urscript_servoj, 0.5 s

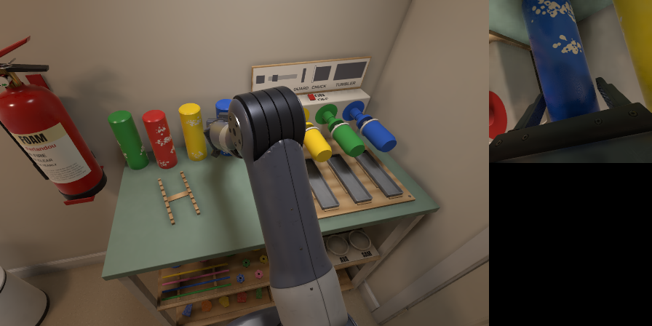R joints -11 46 76 -105 23 -63, 758 45 135, 88 -23 -41, 25 97 0, 88. Torso joints 407. Base. Head -12 44. Camera 22 137 637, 70 -15 -70, -21 -98 0
servoj([-0.1867, 0.8100, 1.3333, -1.8257, 0.4094, -1.1021])
rq_move(52)
set_torso([0.407])
set_base([0.000, 0.000, 0.0000])
set_head([-0.2104, 0.7680])

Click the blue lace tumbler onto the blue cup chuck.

servoj([-0.1857, 0.8109, 1.3300, -1.8177, 0.4080, -1.1126])
rq_move(167)
set_base([0.000, 0.000, 0.0003])
